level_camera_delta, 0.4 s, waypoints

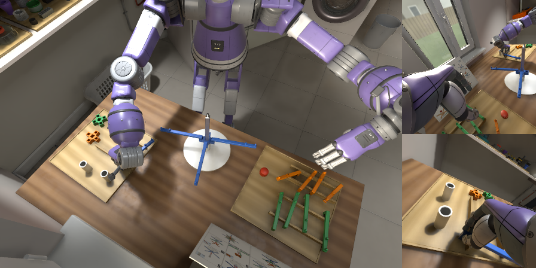R -335 872 375, -8 100 -5, -70 -2 72, 7, tips 15 34 124, 24 56 126, 6 57 125, -10 40 61. L 350 601 297, -23 96 14, 82 11 57, 45, tips 15 -17 124, 21 -77 125, 4 -77 125, -12 -78 122. Base. Camera 918, -1 86 51, 100 1 0

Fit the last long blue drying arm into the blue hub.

R500496500500500500493t503521492i498489496m500491495r500501497 L500500500500500500501t500500500i500500500m500500500r500500500 B500500500
